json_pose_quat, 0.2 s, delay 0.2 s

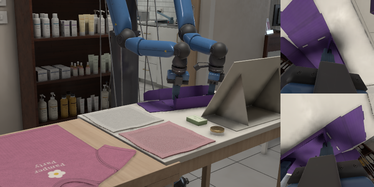R 450 -71 832, -18 3 -98, -52 -85 7, 2. L 498 109 827, -17 3 -98, 66 -74 -14, 2. Base. Camera 1690 -1089 1272, -80 53 -26, 55 84 2
{"right": {"position": [0.450, -0.071, 0.832], "rotation": [0.010, 0.957, -0.275, -0.089], "gripper": 0.002}, "left": {"position": [0.498, 0.109, 0.827], "rotation": [0.044, -0.929, -0.359, 0.076], "gripper": 0.002}, "base": [0.000, 0.000, 0.000]}

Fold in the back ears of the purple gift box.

{"right": {"position": [0.466, -0.055, 0.829], "rotation": [0.028, 0.876, -0.474, -0.083], "gripper": 0.003}, "left": {"position": [0.487, 0.134, 0.830], "rotation": [0.027, -0.988, -0.125, 0.082], "gripper": 0.003}}
